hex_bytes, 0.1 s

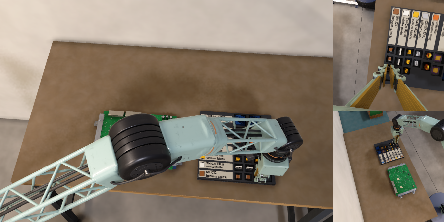R 335 1322 475, 0 100 0, 8 0 100, 11. Base. Camera 2223, -1 87 49, 100 1 0

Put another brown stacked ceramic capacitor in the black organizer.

800800800800800800DA6800800800
